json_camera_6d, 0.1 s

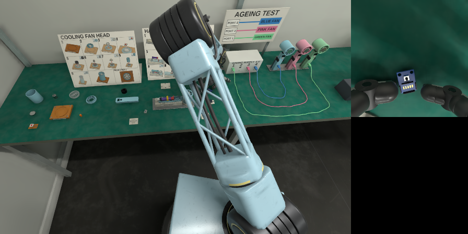R 218 -164 1049, 11 47 87, 77 -60 22, 27, tips 0 -26 158, 30 125 157, 0 24 160, -30 125 157. Camera 796, 0 -55 -83
{"arm": {"position": [0.218, -0.164, 1.049], "rotation": [-0.627, -0.650, 0.430, 0.771, -0.596, 0.224], "gripper": 0.027, "thumb": [0.000, -0.026, 0.158], "index": [0.030, 0.125, 0.157], "middle": [0.000, 0.024, 0.160], "ring": [-0.030, 0.125, 0.157]}}

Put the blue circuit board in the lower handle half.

{"arm": {"position": [0.218, -0.164, 1.049], "rotation": [-0.627, -0.650, 0.430, 0.771, -0.596, 0.224], "gripper": 0.022, "thumb": [0.000, -0.022, 0.158], "index": [0.030, 0.125, 0.157], "middle": [0.000, 0.021, 0.160], "ring": [-0.030, 0.125, 0.156]}}
